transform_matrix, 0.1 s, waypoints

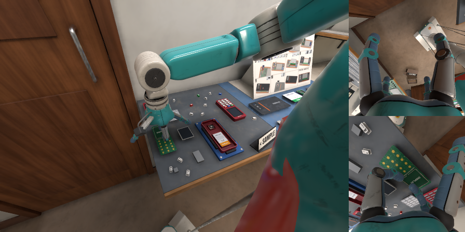R 352 -221 833, -3 -4 -100, 91 -41 -1, 19, tips 0 -17 111, 96 0 109, 0 16 110, -96 0 109. L 452 200 1199, 0 0 -100, 0 -100 0, 126, tips 0 73 123, 73 0 123, 0 -73 123, -73 0 123. Base. Head -45 43. Camera 135 -59 1163, 52 -52 -68, -71 -71 0
right matrix: 0.412 0.911 -0.029 0.352 0.910 -0.413 -0.043 -0.221 -0.051 -0.008 -0.999 0.833; gripper: 0.019; thumb: 0.000 -0.017 0.111; index: 0.096 0.000 0.109; middle: 0.000 0.016 0.110; ring: -0.096 0.000 0.109
left matrix: 1.000 0.000 -0.002 0.452 0.000 -1.000 -0.001 0.200 -0.002 0.001 -1.000 1.199; gripper: 0.126; thumb: 0.000 0.073 0.123; index: 0.073 0.000 0.123; middle: 0.000 -0.073 0.123; ring: -0.073 0.000 0.123
base: 0.000 0.000 0.000
head: -0.784 0.751

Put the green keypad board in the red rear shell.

right matrix: 0.412 0.911 -0.028 0.351 0.910 -0.413 -0.042 -0.222 -0.050 -0.008 -0.999 0.833; gripper: 0.018; thumb: 0.000 -0.017 0.110; index: 0.093 0.000 0.111; middle: 0.000 0.014 0.110; ring: -0.093 0.000 0.111
left matrix: 1.000 0.000 -0.001 0.452 0.000 -1.000 0.000 0.199 -0.001 0.000 -1.000 1.199
head: -0.780 0.750
